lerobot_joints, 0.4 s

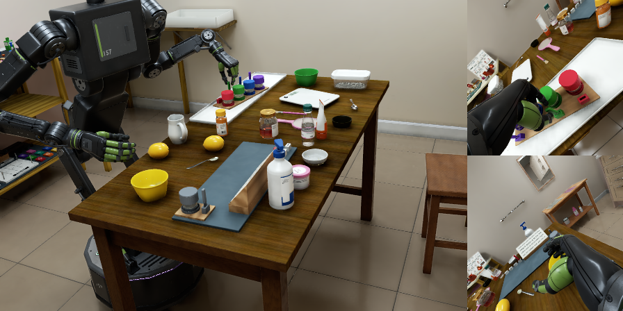R joints -34 52 -2 123 66 0 55, 379 -221 913, 41 88 -26, 91 -42 0, 66, tips 15 6 124, 21 87 125, 4 87 125, -12 87 122, -27 88 110. L joints -35 12 77 111 71 -86 -53, 113 544 834, 5 0 -100, -100 -4 -5, 8, tips 15 -31 124, 16 -63 125, 6 -44 71, -10 -40 63, -22 -40 57. Torso joints 440. Base. Camera 1545 -991 1514, -61 65 -45, 75 65 -9
{"right_j1.pos": -34.1, "right_j2.pos": 52.0, "right_j3.pos": -1.8, "right_j4.pos": 123.0, "right_j5.pos": 66.2, "right_j6.pos": 0.1, "right_j7.pos": 55.4, "right_grip.pos": 69, "right_thumb_x.pos": 14.8, "right_thumb_y.pos": 6.0, "right_thumb_z.pos": 124.4, "right_index_x.pos": 21.1, "right_index_y.pos": 87.4, "right_index_z.pos": 124.9, "right_middle_x.pos": 4.1, "right_middle_y.pos": 87.1, "right_middle_z.pos": 125.0, "right_ring_x.pos": -12.2, "right_ring_y.pos": 87.5, "right_ring_z.pos": 121.7, "right_little_x.pos": -27.1, "right_little_y.pos": 88.1, "right_little_z.pos": 109.5, "left_j1.pos": -34.9, "left_j2.pos": 12.1, "left_j3.pos": 77.1, "left_j4.pos": 110.9, "left_j5.pos": 71.4, "left_j6.pos": -85.5, "left_j7.pos": -52.8, "left_grip.pos": 8, "left_thumb_x.pos": 15.2, "left_thumb_y.pos": -30.8, "left_thumb_z.pos": 124.2, "left_index_x.pos": 15.5, "left_index_y.pos": -63.3, "left_index_z.pos": 125.1, "left_middle_x.pos": 6.2, "left_middle_y.pos": -44.0, "left_middle_z.pos": 71.2, "left_ring_x.pos": -9.7, "left_ring_y.pos": -39.7, "left_ring_z.pos": 63.4, "left_little_x.pos": -21.7, "left_little_y.pos": -39.8, "left_little_z.pos": 57.0, "t1.pos": 440.3, "forward.pos": 0.0, "left.pos": 0.0, "turn_left.pos": 0.0}

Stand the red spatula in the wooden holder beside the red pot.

{"right_j1.pos": -34.1, "right_j2.pos": 52.0, "right_j3.pos": -1.8, "right_j4.pos": 123.0, "right_j5.pos": 66.2, "right_j6.pos": 0.1, "right_j7.pos": 55.4, "right_grip.pos": 69, "right_thumb_x.pos": 14.9, "right_thumb_y.pos": 6.6, "right_thumb_z.pos": 124.2, "right_index_x.pos": 21.1, "right_index_y.pos": 87.4, "right_index_z.pos": 124.8, "right_middle_x.pos": 4.2, "right_middle_y.pos": 87.8, "right_middle_z.pos": 124.9, "right_ring_x.pos": -12.2, "right_ring_y.pos": 87.6, "right_ring_z.pos": 121.7, "right_little_x.pos": -27.4, "right_little_y.pos": 89.1, "right_little_z.pos": 109.6, "left_j1.pos": -35.1, "left_j2.pos": 12.4, "left_j3.pos": 77.4, "left_j4.pos": 111.4, "left_j5.pos": 71.7, "left_j6.pos": -85.9, "left_j7.pos": -52.1, "left_grip.pos": 15, "left_thumb_x.pos": 15.2, "left_thumb_y.pos": -25.8, "left_thumb_z.pos": 124.2, "left_index_x.pos": 15.5, "left_index_y.pos": -67.3, "left_index_z.pos": 125.1, "left_middle_x.pos": 6.3, "left_middle_y.pos": -43.7, "left_middle_z.pos": 74.3, "left_ring_x.pos": -9.7, "left_ring_y.pos": -39.7, "left_ring_z.pos": 65.4, "left_little_x.pos": -21.4, "left_little_y.pos": -39.5, "left_little_z.pos": 58.2, "t1.pos": 440.3, "forward.pos": 0.0, "left.pos": 0.0, "turn_left.pos": 0.0}
